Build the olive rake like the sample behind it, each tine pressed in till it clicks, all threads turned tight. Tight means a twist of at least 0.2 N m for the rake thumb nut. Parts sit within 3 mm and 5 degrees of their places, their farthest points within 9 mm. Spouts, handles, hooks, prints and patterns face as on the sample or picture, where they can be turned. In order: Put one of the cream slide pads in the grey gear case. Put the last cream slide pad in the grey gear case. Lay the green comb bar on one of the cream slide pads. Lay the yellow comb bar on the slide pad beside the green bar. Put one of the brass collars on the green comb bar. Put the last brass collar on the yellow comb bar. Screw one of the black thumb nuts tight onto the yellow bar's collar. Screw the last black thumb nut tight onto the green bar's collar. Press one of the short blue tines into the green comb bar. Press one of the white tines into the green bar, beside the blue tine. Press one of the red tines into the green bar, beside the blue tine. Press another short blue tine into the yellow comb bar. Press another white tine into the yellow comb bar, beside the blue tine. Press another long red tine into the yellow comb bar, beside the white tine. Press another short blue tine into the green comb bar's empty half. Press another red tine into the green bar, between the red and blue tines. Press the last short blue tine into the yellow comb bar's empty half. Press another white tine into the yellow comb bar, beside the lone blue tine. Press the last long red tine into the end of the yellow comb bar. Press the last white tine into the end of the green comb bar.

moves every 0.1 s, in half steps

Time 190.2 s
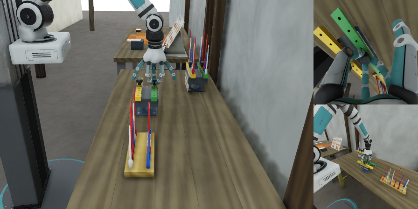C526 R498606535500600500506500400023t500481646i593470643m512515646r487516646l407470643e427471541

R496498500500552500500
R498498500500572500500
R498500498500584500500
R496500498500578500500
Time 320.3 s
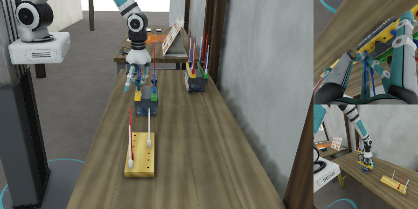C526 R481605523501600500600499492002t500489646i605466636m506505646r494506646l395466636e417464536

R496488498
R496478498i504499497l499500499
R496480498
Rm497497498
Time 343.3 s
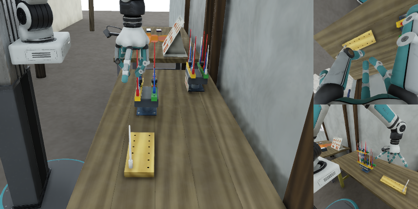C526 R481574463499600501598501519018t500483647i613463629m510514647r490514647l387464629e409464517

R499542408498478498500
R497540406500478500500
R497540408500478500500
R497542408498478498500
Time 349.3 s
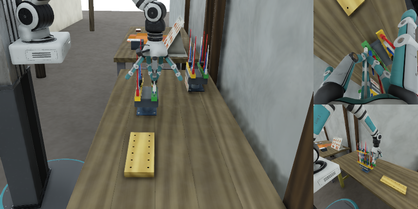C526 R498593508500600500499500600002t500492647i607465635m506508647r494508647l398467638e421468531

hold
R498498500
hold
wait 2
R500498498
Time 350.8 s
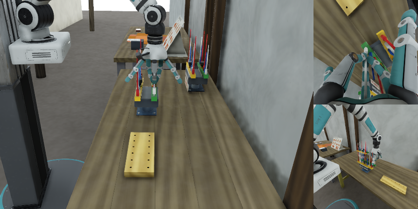C526 R498596508500600500499500600002t500492647i607465635m506508647r494508647l398467638e422469531

hold
R498502498
hold
R498498500
hold
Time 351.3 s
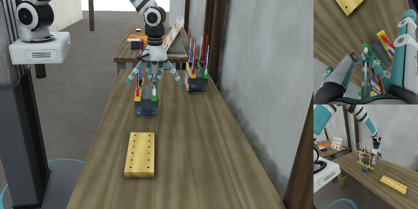C526 R498597508500600500499500600003t500492647i607465635m506508647r494508647l398467638e423469530

hold
R498510498
R498522498m498498499r502497498l499500499
R498522498
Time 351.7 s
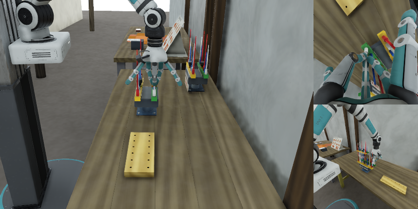C526 R499598508500600500499500600002t500492647i607465635m507508647r494508647l398467638e424470530

R498524500i501500499l498500499
R496526500t500502498m497497498r502497498
R496522500l498500499
R496512498t500502499i502499498
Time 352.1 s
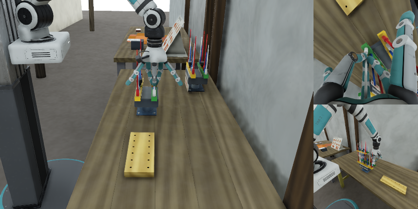C526 R498599508501600499499501600002t500492646i605466636m507508647r494508647l396467637e424470530

R498500498l499499499
R498488498
R498480500
R498480500
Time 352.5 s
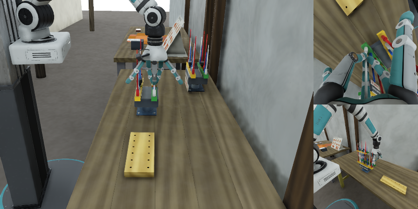C526 R498597508500600500499500600003t500492647i605466636m506508647r494508647l395466636e423469530

hold
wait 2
R498494498t500502499i502499498m499499499r501499499
R498490498t500499500i501500500m499500500r499500500
R498478498m500501500
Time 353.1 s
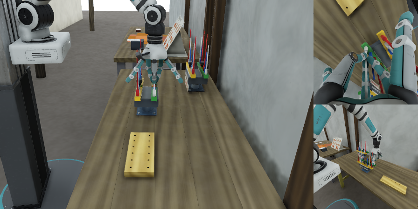C526 R498596508500600500499500600004t500492647i604466637m506508647r493508647l395466636e422468531

R498462500m501500500r500501500
R498436500t500499500i500500501m501501499
R498414500t500498500i500499500r500501500
R496400500t500494500i502499498m502504500r498504500l497499498
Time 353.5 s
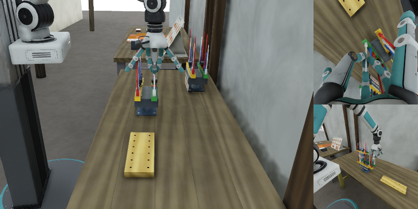C526 R498582508500600499499501600006t500490647i605466636m507509647r492509647l395466636e416464532

R492398503t500492500i505498496m504506500r496506499l495499496
R484398504t500493500l495498495
R475400507i504499497l496499496
R461406510i504499497
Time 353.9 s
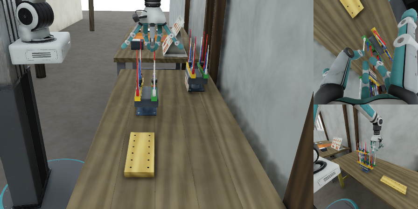C526 R495560509500600499499501600020t500482647i608465634m511515647r489515646l392465634e405458536

R449414515i504499496l496499496
R435428518i504499496
R430444521l494498494
R439466516i503499498
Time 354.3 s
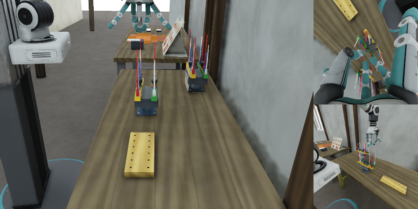C526 R484545512501600499499501600022t500481647i609465633m511515647r489515646l392465634e388452541

R459484510
R480496504i503499497l496499496
R494500501
hold
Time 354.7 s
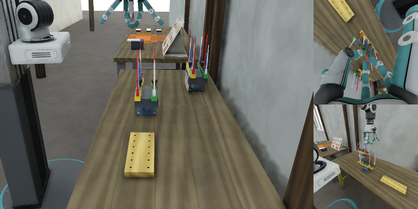C526 R477542515500600499499501600022t500481647i612464630m511515647r489515646l390464632e383451542

hold
hold
hold
hold
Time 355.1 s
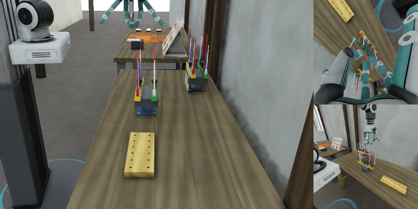C526 R477542515500600500499500600022t500481647i612463630m511515647r489515646l390464632e383451542

hold
hold
hold
hold
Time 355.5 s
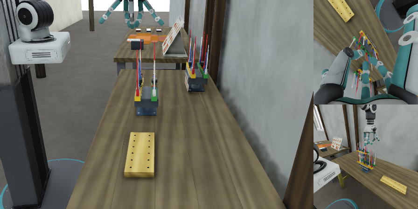C526 R477542515500600500499500600022t500481647i612463630m511515647r489515646l390464632e383451542

done
